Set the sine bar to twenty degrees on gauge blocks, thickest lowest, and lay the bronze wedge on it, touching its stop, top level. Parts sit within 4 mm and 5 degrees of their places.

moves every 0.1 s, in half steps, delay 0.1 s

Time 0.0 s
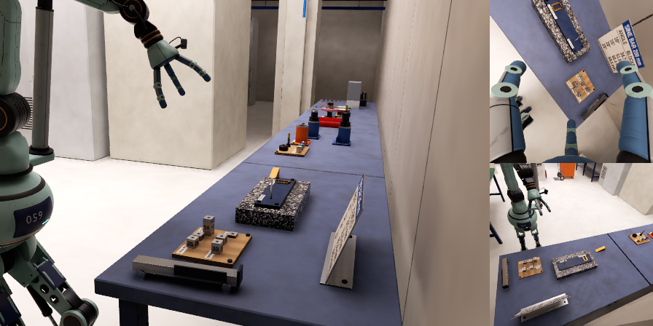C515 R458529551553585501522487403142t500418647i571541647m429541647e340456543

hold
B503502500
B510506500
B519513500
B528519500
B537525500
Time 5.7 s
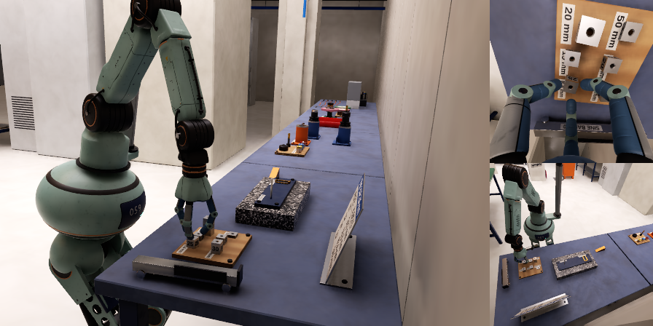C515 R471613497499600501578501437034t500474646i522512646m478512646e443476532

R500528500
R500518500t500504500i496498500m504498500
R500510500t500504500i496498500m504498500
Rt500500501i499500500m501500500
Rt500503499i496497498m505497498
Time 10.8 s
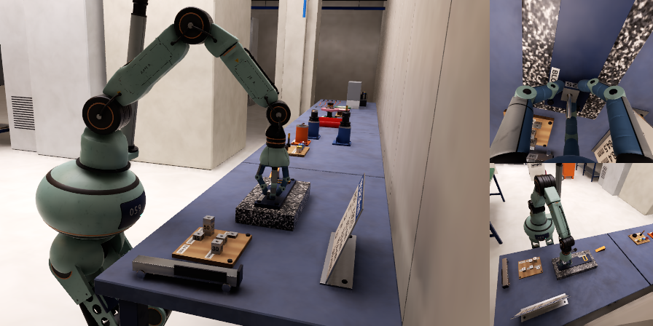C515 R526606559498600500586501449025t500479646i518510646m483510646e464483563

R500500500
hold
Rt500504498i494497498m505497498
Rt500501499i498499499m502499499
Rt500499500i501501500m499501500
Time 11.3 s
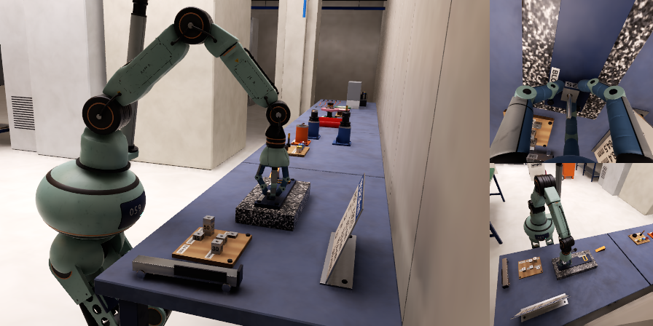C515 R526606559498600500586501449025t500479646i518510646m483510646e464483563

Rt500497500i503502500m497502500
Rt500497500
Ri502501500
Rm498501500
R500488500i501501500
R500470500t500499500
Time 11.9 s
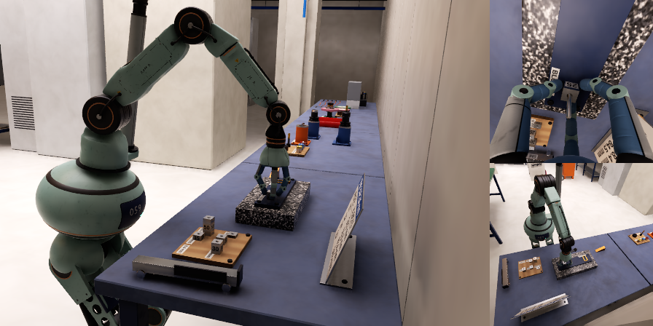C515 R526606559498600500586501449032t500475646i521512646m479512646e464483563

R498442500
R497420495500498500500
R491420486500492500500
R483436474500486500500
R474466460500480500500
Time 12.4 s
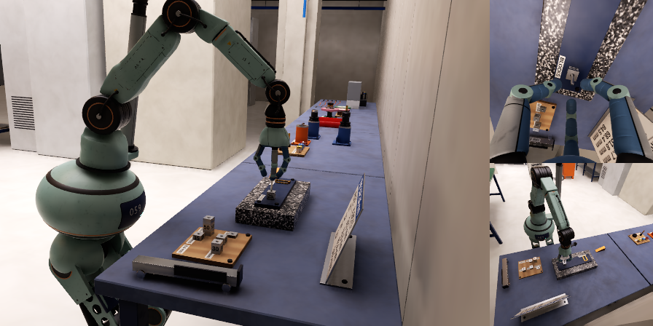C515 R524589557499600499588501453034t500474646i522512646m479512646e456476563

R466494446500472500500
R457520434500466500500
R452536425500460500500
R449542420500458500500
R447542419500458500500
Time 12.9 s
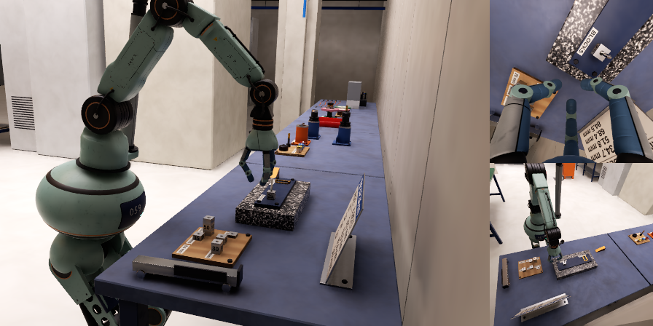C515 R513591541499600500598501481034t500474646i522512646m479512646e449472557

R447542419500458500500
R449542420500458500500
R449542420498458500500
R449542422498458500500
R451540424498458500500
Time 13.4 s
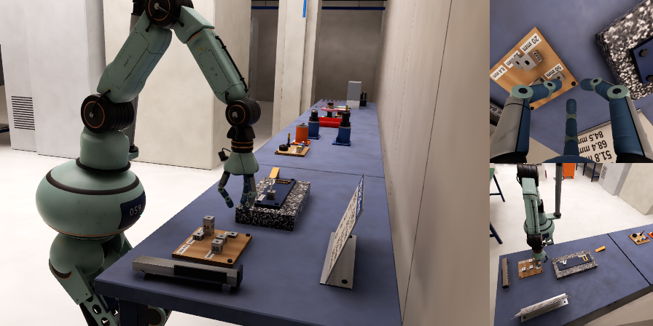C515 R499603519500600500598500520034t500474646i522512646m478512646e449474547

R454538429500462500500
R463532441500470500500
R474528458498478500500
R485528476498486500500
R494526491
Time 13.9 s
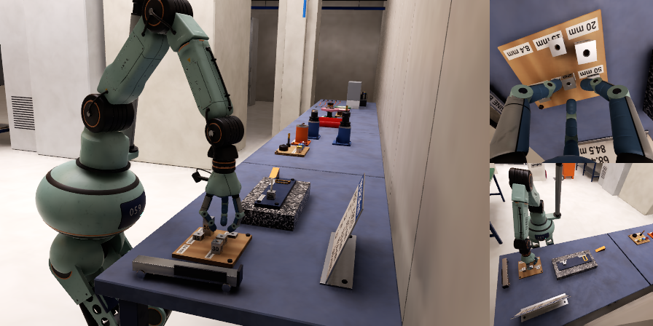C515 R489612504500600500588500547034t500474646i522512646m478512646e449478537

R498516498
R500506500
hold
hold
R500510500500498502500
R500520498t500504500i496498500m504498500
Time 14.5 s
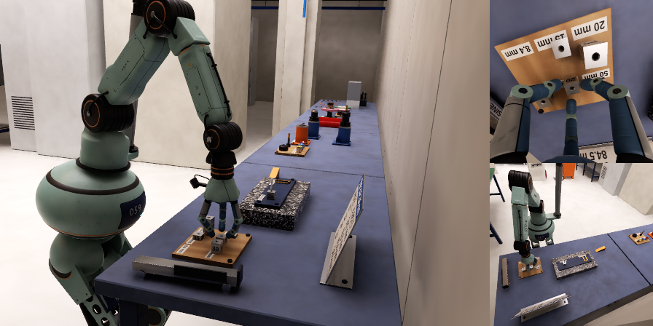C515 R489615503500600500588500548034t500474646i522512646m478512646e451480535

R500524498
R500520498t500504500i496498500m504498500
Rt500504500i496498500m504498500
Rt500499500i501500500m504498500
Rt500502499i497498498m503498498
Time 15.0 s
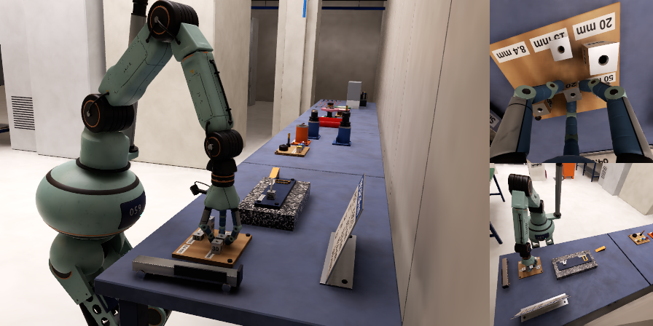C515 R489620503499600500587501549026t500478646i518511647m482511647e454483533

Rt500505497i492495496m507496496
Rt500506498m505497497
Rt500504499i494497498m503498499
R500498502t500504499
R502484502i495496498m504498498
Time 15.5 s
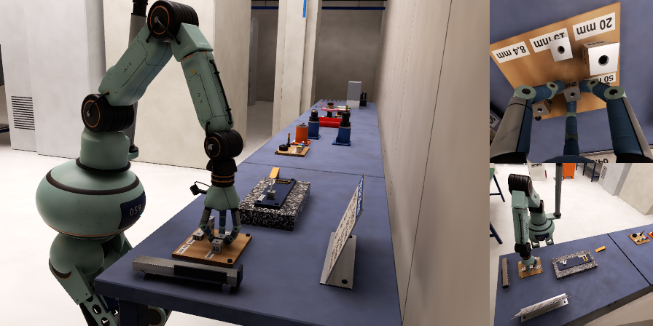C515 R489620503499600500587501549025t500479646i518511646m484510646e454483533

R503468507m505497498
R514452523t500505498
R527444545
R541444566i494495497m505497497
R551450578t500506498i493494497m506496497
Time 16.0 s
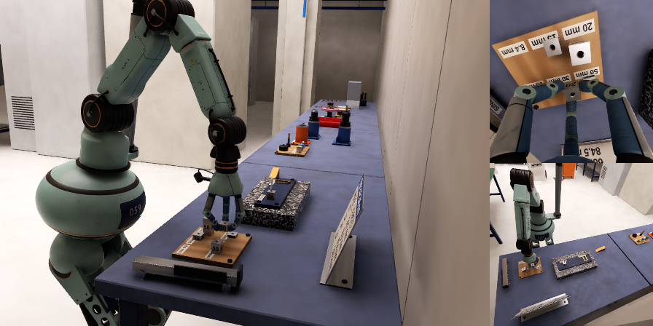C515 R492610508499600500587501549025t500479646i518511646m483509646e450478539

R554454583
R554456585
R553454587
R552454584
R552454582
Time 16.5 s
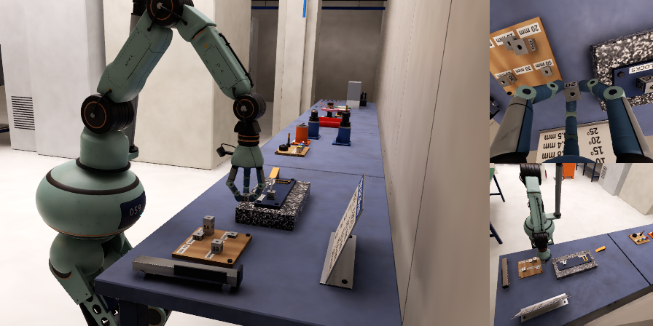C515 R506597530499600499587501549024t500479646i518510646m484509646e449473552

R554454583
R554456583
R549460580
R540480564
R529500547
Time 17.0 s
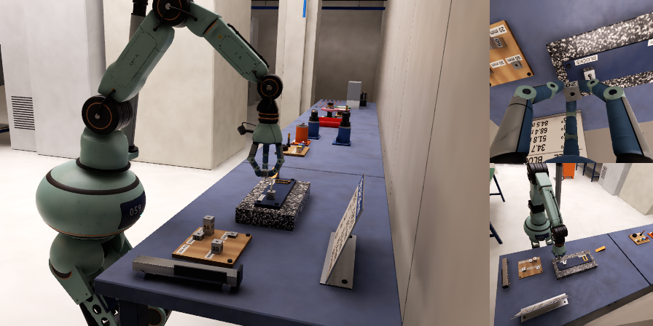C515 R520585552499600499587501549024t500479646i518510646m484509646e450472561

R517520526
R506528509
R502520502
R500506500t500507497i494493496m505497498
hold
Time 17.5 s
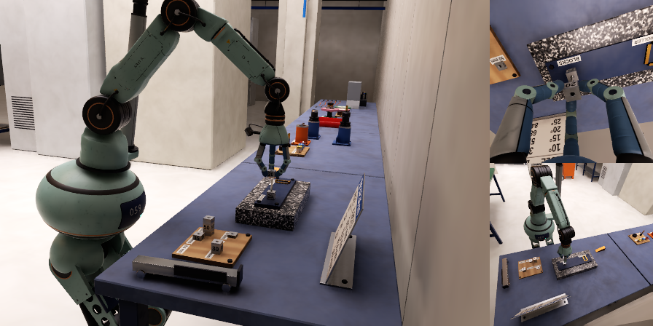C515 R525589559499600500587501549024t500479646i518510646m484509646e455475563

hold
R500502498502498502500
R502506498503496505500
R502514498503496505500
R502520498
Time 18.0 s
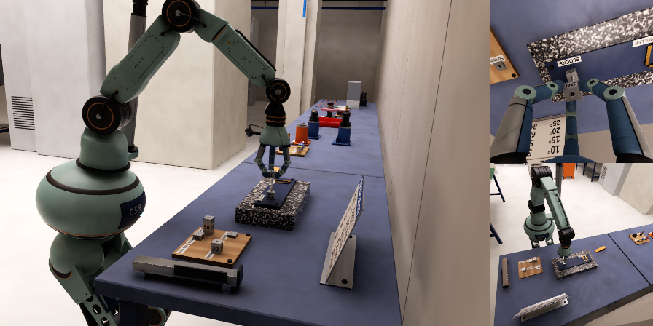C515 R525590559498600501587502550024t500479646i518510646m484509646e456476563

R500526500
R500530500
R500532500
R500532500
R500526500
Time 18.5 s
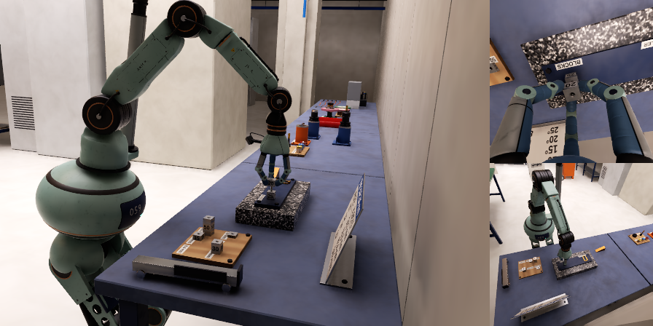C515 R525597559497600502586502551024t500479646i518510646m484509646e460479562

R500516500
hold
R498502500
hold
hold
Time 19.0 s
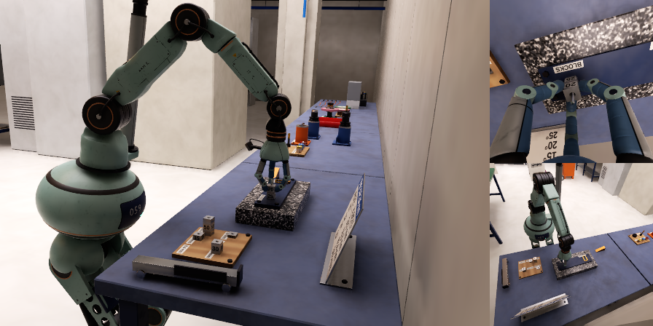C515 R525601559497600501586502551024t500479646i518510646m484509646e461481562

Rt500505498i495495497m503497498
Rt500502499i498498499m501499499
Rt500499500i501500500m499501500
Rt500497500i503501500m497502500
Rt500497500i503501500
Ri502501500
R500498500m497501500
R500486500i501501500
R500468500i501501500m498501501
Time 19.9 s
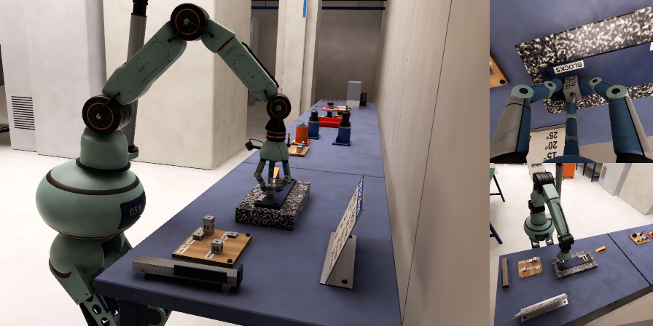C515 R525601559497600502586502551032t500475646i521511646m480512646e461481562

R497442495
R490424490500498500500
R476436477500494500500
R461462463500490498500
R446494446500484498500
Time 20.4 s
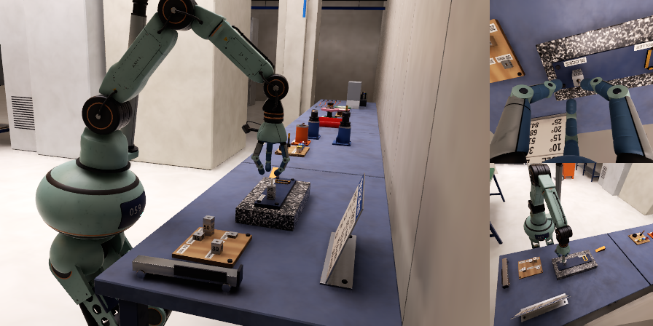C515 R521586555497600501585502553034t500475646i522512646m478513647e453474562

R434516433500482500500
R429530430500482500500
R427534429498482500500
R427534429498480500500
R425532427498480500500
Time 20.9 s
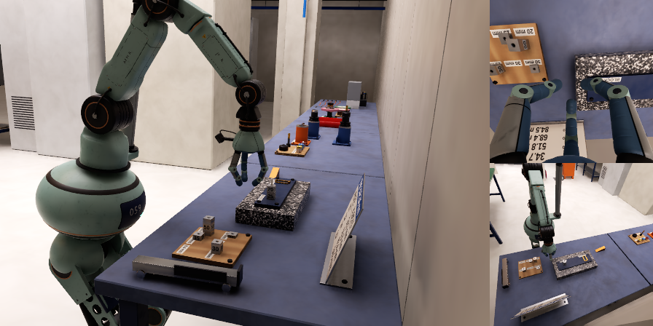C515 R503591537498600501574500567034t500475646i522512646m478513647e444469556

R427532428498482500500
R427534429498482500500
R427534429498480500500
R431532430498482500500
R437532438498484500500
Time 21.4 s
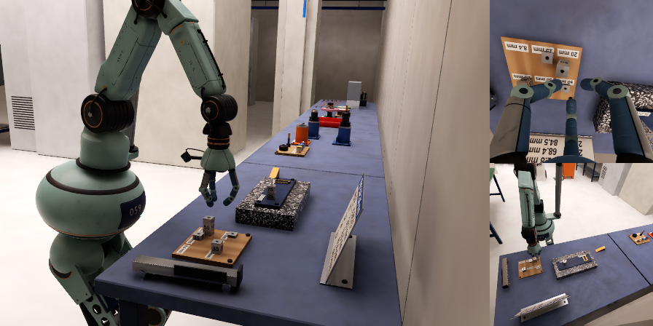C515 R483600518499600501561500579034t500475646i522512646m478513647e440468548

R449530450498486500500
R470530469
R486528487
R496518497
R500506500500498500500
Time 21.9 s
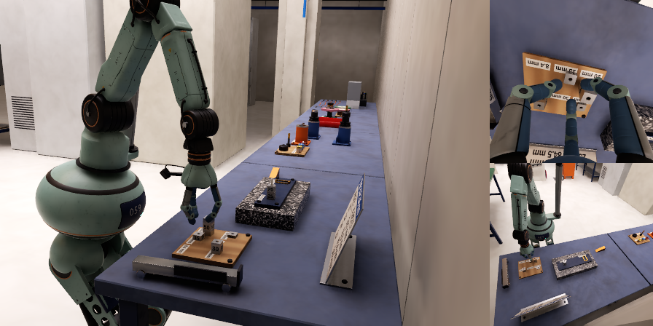C515 R473608509500600500555500584034t500475646i522512646m478513647e440471540

hold
hold
R500508500498500502500
R500518502
R500528502
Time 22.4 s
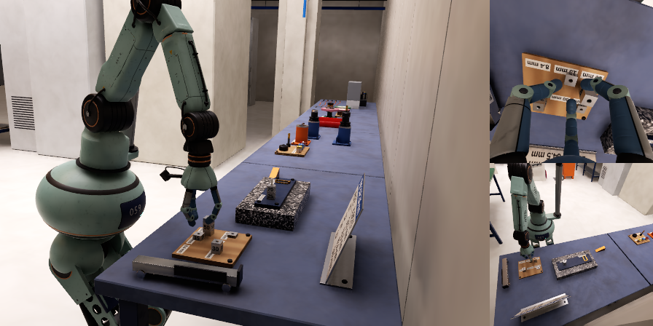C515 R473610509499600500554501584034t500475646i522512646m478513647e441472540

R500536500
R500536500
R502532498t500504500i496498500m505497500
R500522500
R500516500t500504500i496498500m505497500
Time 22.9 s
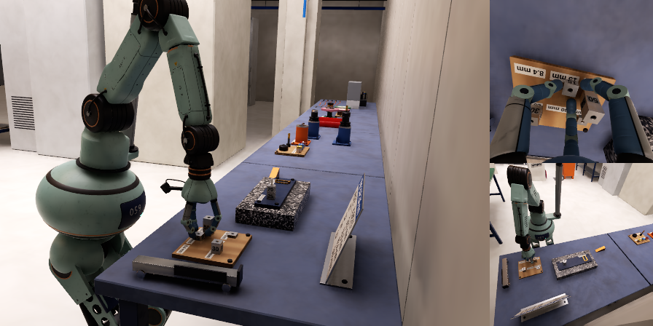C515 R473618509499600500554501584030t500477646i521511647m480511647e447477536

Rt500504500i496498500m505497500
Rt500501500i497499499m503498499
Rt500504498i493496497m507496496
Rt500506497i491495495m509496495
Rm508496496
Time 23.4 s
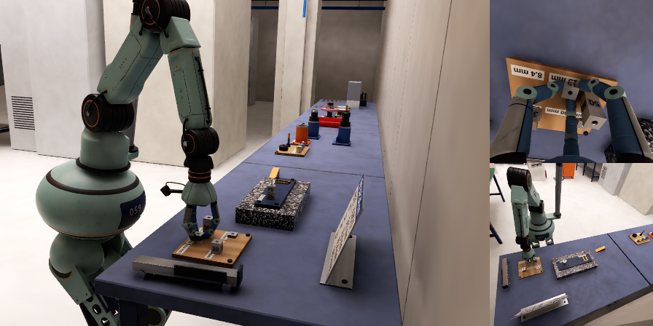C515 R473620509499600500554501584025t500479646i519510647m483509647e448478535

hold
R500498500
R500486500
R500468502500498500500
R507442508
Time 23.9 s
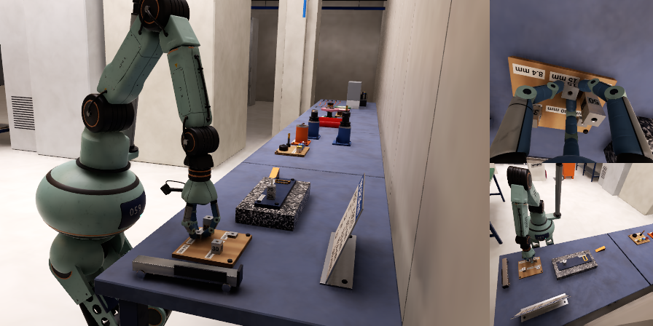C515 R473618509499600499554501584024t500479646i518510646m484509646e447477536

R517424518
R535428536
R552444554
R566456565
R573464571502498500500
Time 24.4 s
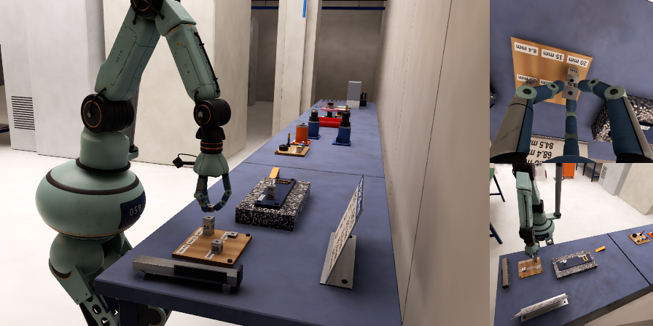C515 R482601518499600499553501584024t500479646i518510646m484509646e440469546

R573468572
R573468572i493495497m507497497
R571468570500498498500
R573468571
R573468572
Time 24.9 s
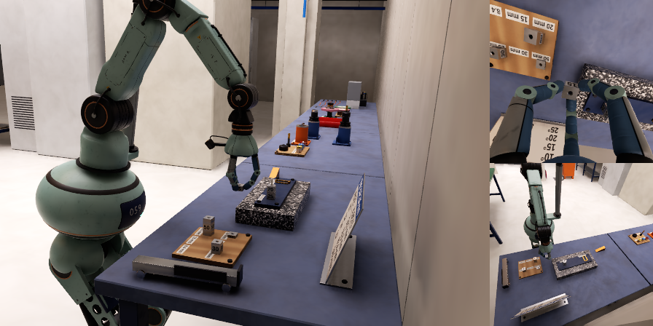C515 R502592537499600499552502585024t500479646i519510646m484509646e442468555

R573468572
R569470570502498500500
R566472565
R554490554
R539510539
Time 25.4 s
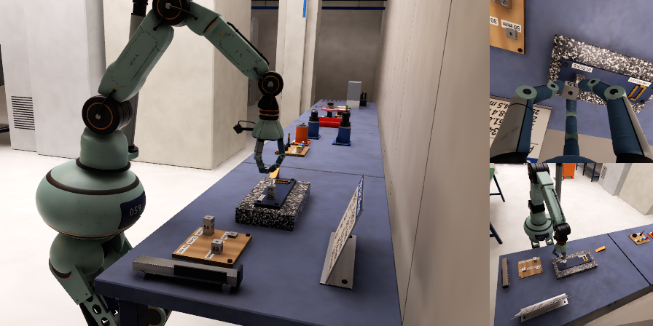C515 R521584556499600499552502586024t500479646i519510646m484509646e449471562

R520524521
R509528506
R502520500
R500508500500498498500
R498500500
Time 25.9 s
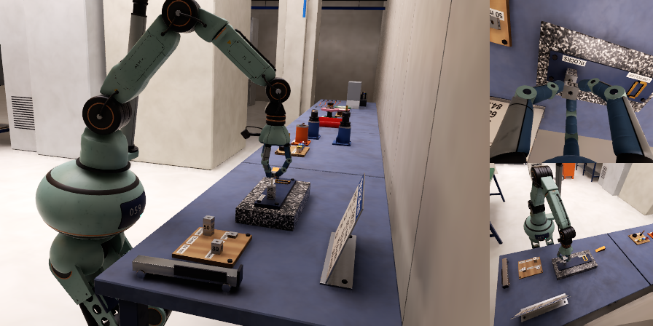C515 R525589560499600499551501586024t500479646i519510646m484509646e455476563

hold
hold
hold
R502502500500506502500
R504506501498508502500
R504512501498506502500
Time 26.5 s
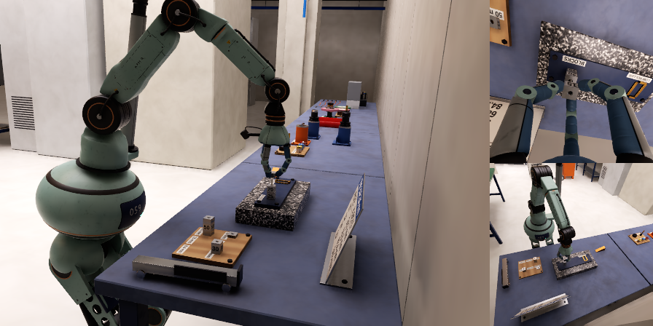C515 R525589560499600499552501585024t500479646i519510646m484509646e455476563

R502518500
R500522500500502500500
R500524500
R500520500
R500514500
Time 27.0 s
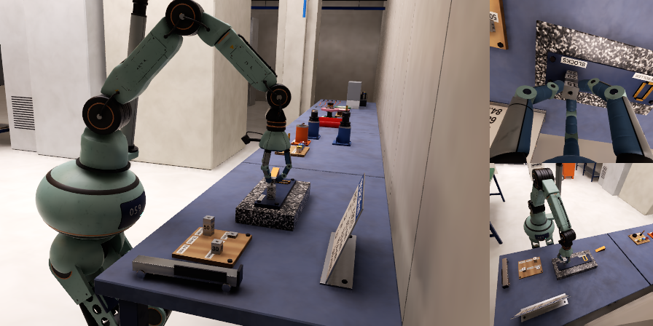C515 R525594560498600498555502584024t500479646i519510646m484509646e458478564

R500508500
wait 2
Rt501503499i494497498m503498499
Rt500489504i508505504m489506504
Rt500469507i525515505m470517506
Rt500450502i540524503m459524503
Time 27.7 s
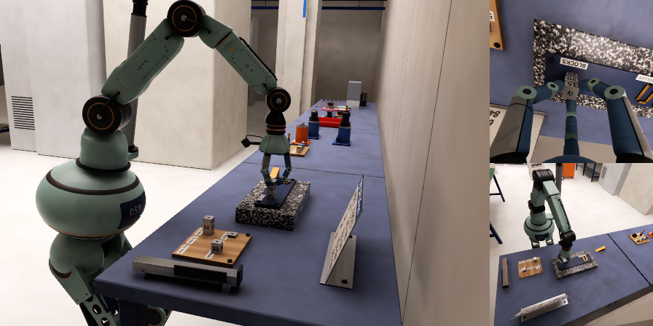C515 R525596560498600498555502584027t500478647i520511647m482510647e459479563

Rt500456498i538523499m463521499
Rt500471495i528516496m471517495
Rt500486496i517510495m482510495
Rt500492498
Ri505503498
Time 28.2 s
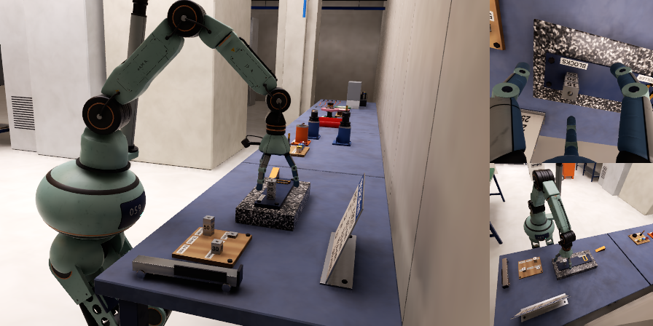C515 R525596560498600498555502584138t500422648i566538649m433539649e459479563

Rt500497499
hold
R498500498t500513500i490494500m510495500
R497500495500502500500t500513500
R494502489500504500500t500511499i491495499m509495499
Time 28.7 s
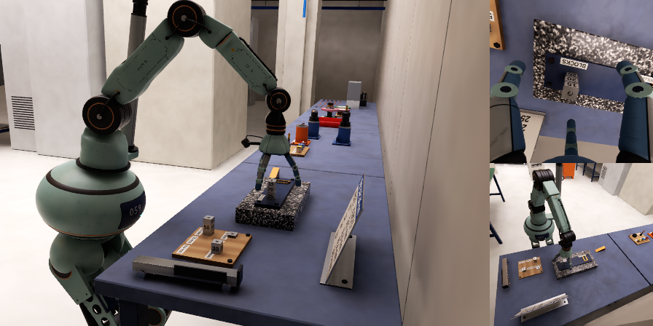C515 R525596560498600498555502584142t500420647i569539647m432539647e459479563

R490504481500506500500t500507499i491495499m508495499
R483504474500508500500t500506500i490495500m509495500
R476504466500510500500t500505500i489494500m510494500
R472506457500512500500t500506500i489494500m510494500
R471508453500514500500t500507500i490494500m510494500
